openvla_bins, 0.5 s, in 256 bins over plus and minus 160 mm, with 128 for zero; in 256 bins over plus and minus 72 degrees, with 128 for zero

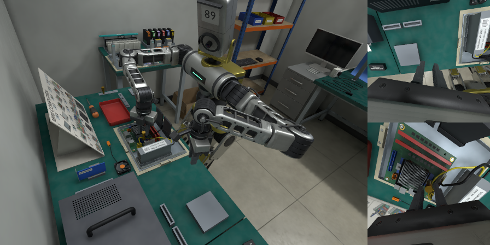R -190 43 976, -13 75 64, 95 27 -13, 25. L 32 124 727, -13 75 65, -21 -66 72, 21. Base. Camera 777, 13 -75 -64

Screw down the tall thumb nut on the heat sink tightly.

128 128 128 134 95 99 58 128 128 128 128 128 128 48 128 128 128
